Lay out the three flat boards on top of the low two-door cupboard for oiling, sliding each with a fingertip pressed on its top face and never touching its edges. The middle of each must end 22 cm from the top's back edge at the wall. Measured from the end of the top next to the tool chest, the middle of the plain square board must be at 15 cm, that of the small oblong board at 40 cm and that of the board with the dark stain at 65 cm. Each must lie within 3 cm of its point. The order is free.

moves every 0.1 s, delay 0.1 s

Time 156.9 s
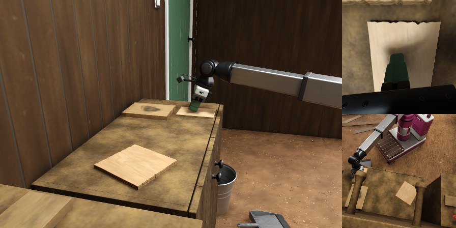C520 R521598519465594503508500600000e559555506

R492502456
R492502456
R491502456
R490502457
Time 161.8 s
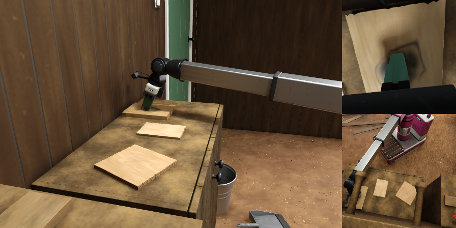C520 R472595531463593508521500598000e512552515

R523502506
R530502507
R536502508
R538502508
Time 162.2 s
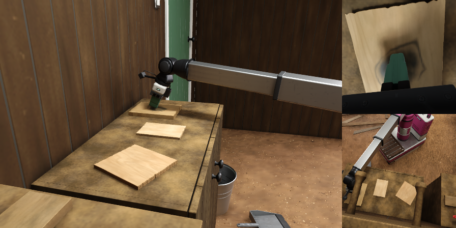C520 R482595533463592508521500598000e522552516

R539502508
R539502508
R535502507
R529502507
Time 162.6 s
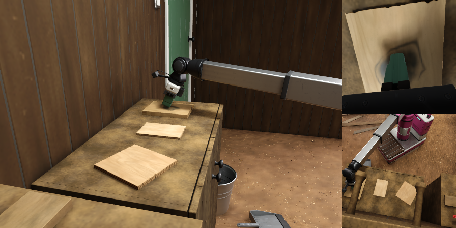C520 R496595535463592508521500598000e536553518

R521502505
R514502504
R507502502
hold
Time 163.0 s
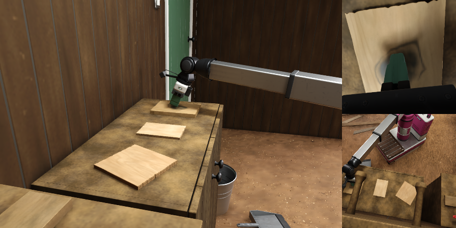C520 R502595537463592508521500598000e541553519

hold
R502494500
R503484500500500500528
R503471499
R506463497500500500540
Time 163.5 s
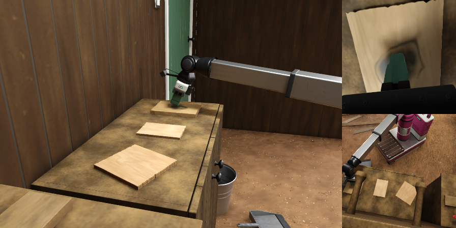C520 R503592537463593508521500598000e542548519

R512456493500500500540
R519452489500500500540
R526453485500500500540
R530457482500500500516
